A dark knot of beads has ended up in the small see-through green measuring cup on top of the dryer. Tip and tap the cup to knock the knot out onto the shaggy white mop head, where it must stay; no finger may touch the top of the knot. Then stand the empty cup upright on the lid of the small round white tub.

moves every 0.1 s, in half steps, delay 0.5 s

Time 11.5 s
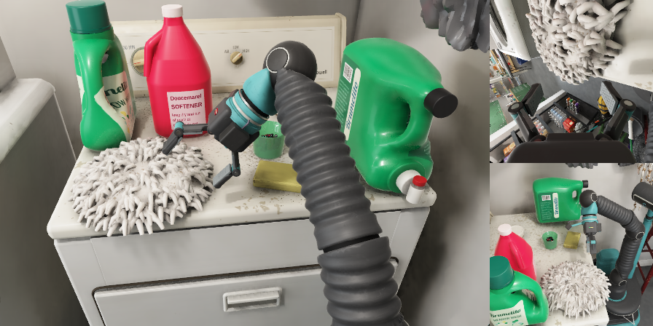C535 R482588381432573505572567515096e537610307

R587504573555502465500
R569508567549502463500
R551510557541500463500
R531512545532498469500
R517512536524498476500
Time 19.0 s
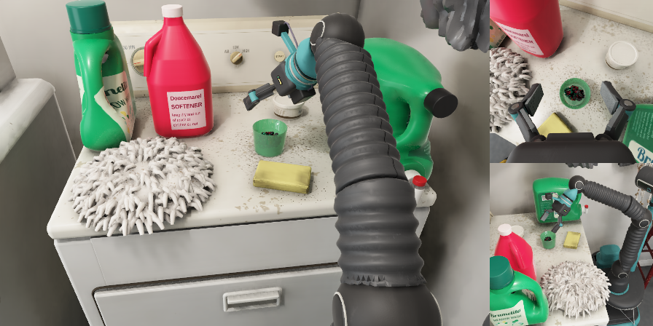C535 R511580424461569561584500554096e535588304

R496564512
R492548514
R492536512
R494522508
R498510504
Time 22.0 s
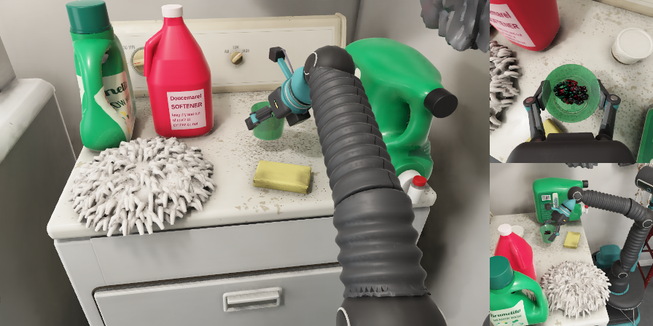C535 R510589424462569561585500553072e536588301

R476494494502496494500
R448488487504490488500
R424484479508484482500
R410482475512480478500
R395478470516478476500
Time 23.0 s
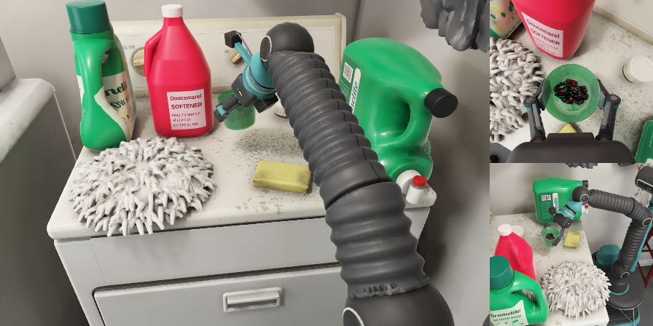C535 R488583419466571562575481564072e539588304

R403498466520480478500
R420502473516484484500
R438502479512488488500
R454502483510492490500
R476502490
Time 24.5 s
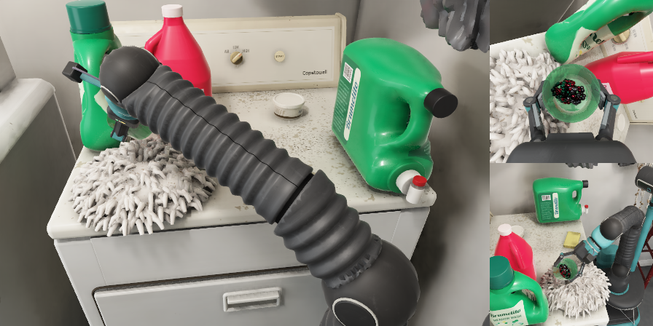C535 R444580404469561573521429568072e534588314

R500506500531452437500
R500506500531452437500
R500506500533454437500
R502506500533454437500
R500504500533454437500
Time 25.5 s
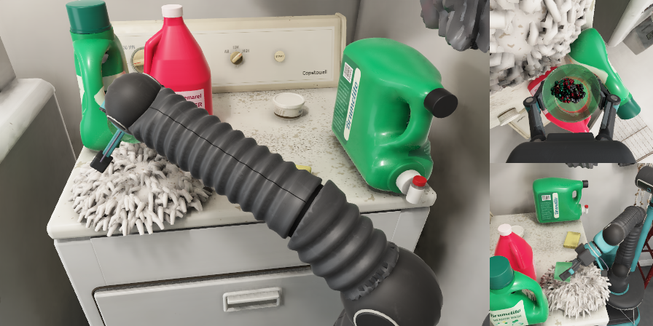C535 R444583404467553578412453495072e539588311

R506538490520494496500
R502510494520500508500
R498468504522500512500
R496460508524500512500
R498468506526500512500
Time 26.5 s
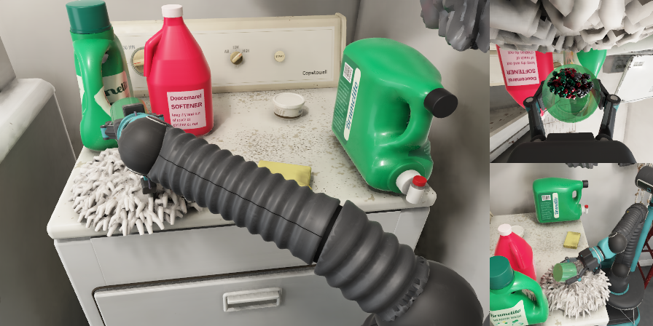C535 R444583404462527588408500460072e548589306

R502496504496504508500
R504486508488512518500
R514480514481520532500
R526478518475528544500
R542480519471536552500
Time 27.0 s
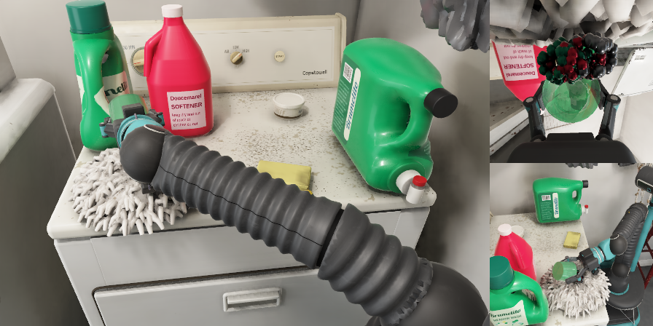C535 R444582404462525589408500460072e548589306

R556486523469540557500
R570492525471542558500
R578496529471544558500
R583498531473544558500
R585502533475544558500
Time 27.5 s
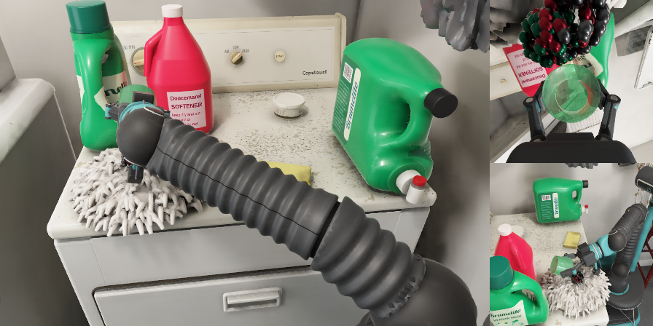C535 R449578407471531591408465483072e545588307

R587504535477546558500
R583506539479548558500
R581504545481548558500
R577504549483548560500
R575502557485548560500
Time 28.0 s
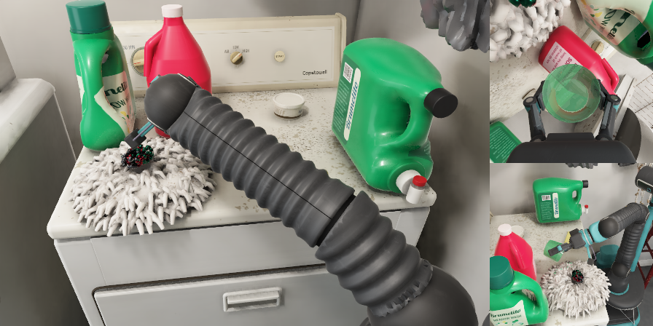C535 R470577415486543589442423528072e545588304

R571504563485546560500
R569504571487546560500
R567504579489548560500
R567506585491548560500
R569510589491548560500
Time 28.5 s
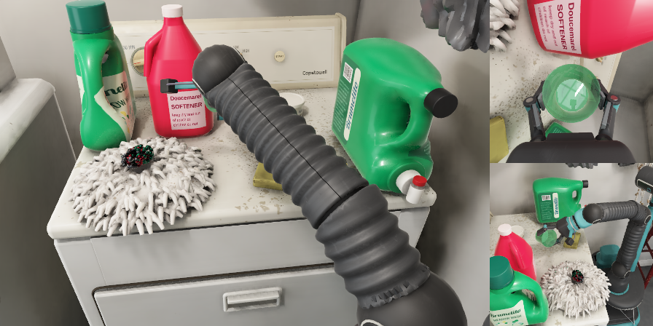C535 R493578429498555583515418555072e540588305

R571516589491546562500
R571522589491546562500
R565524577493542556500
R553526561493536548500
R541524543495530540500
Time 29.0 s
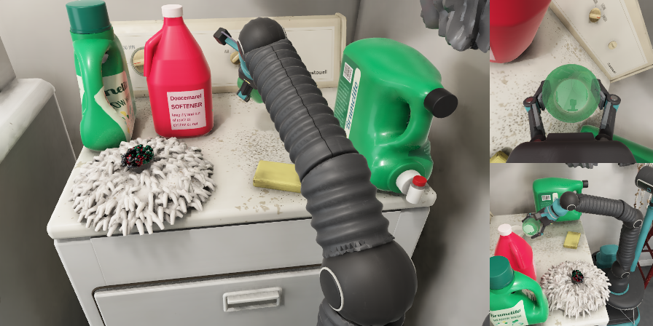C535 R511580451499563578576450542072e533588320

R528522530494522530500
R518514516496514520500
R508506506
hold
hold
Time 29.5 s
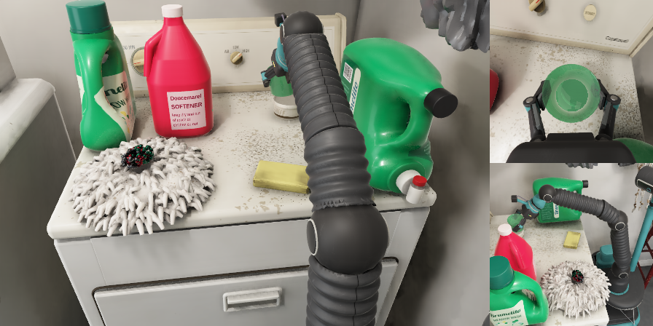C535 R525587468494567574599493514072e534590338

R504508504
R506516508498500500500
R506520506
R504518502
R502514500
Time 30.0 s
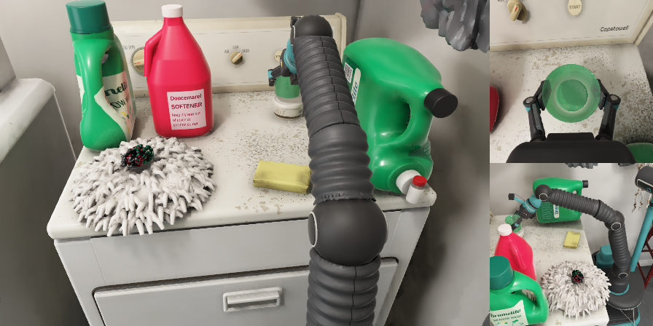C535 R527588469493567573600500510072e534591339

R500510500
hold
hold
R500504502500500500523
hold
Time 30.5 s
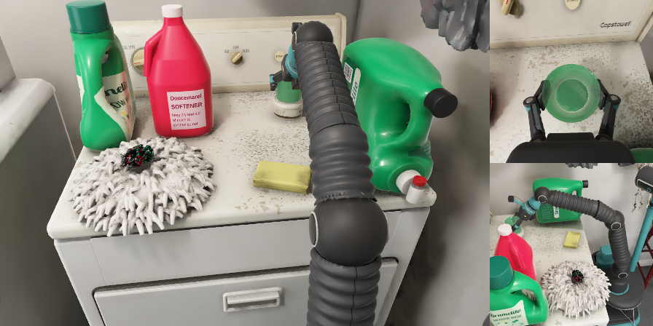C535 R528593470493568573600500510072e535591339

hold
hold
R498500500
hold
R500496496
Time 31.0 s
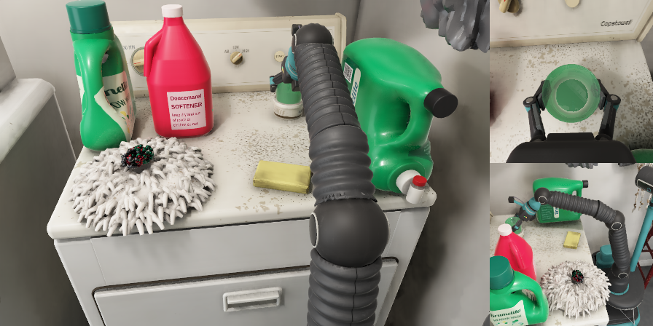C535 R528593470493568573600500510072e535591339

R502488476502500500500
R503478450
R499470426504500502500
R497468416504500502500
R491466410504500500500
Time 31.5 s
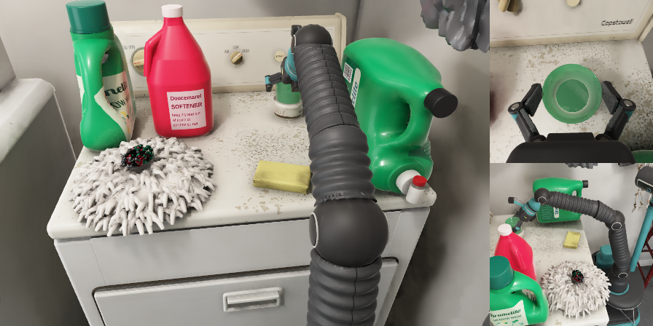C535 R528593470493568573600500510096e535591339

R487470416502500500500
R485476428502500500500
R487482446
R492490470
R498498490500500500500
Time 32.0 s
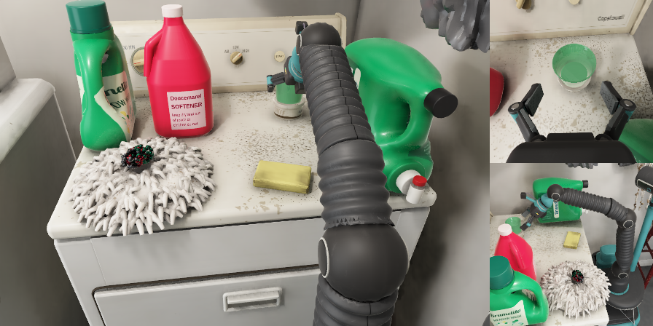C535 R528586452493565576600500510096e535588320

hold
hold
hold
hold
hold
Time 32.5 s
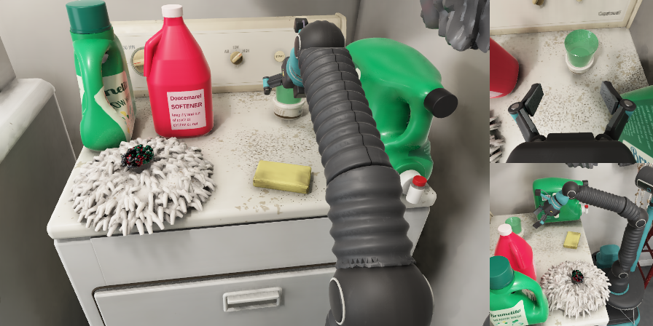C535 R525582440493564576600500509096e536588309

hold
hold
hold
hold
hold
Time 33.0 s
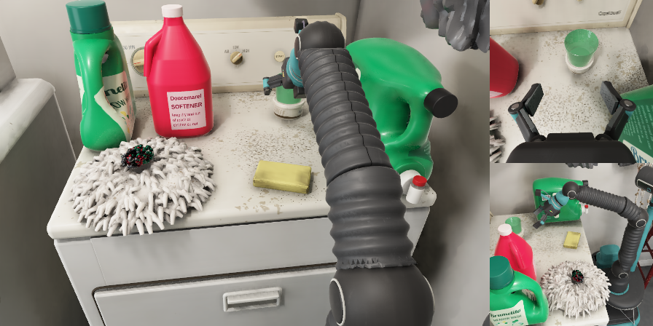C535 R525582440493564576600500510096e536588309

hold
hold
hold
hold
hold
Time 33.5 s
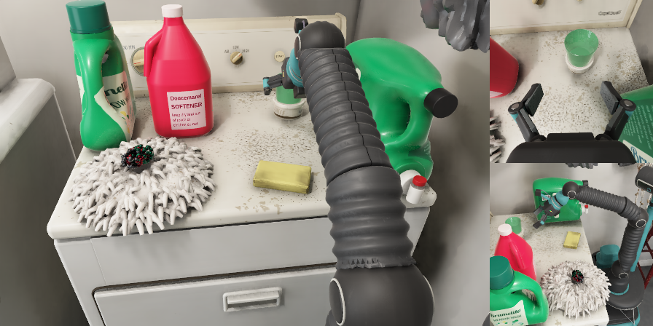C535 R525582440493564576600500510096e536588309

hold
hold
hold
hold
hold
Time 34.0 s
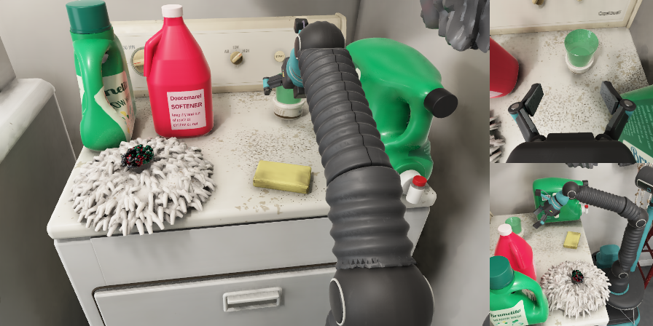C535 R525582440493564576600500510096e536588309

done
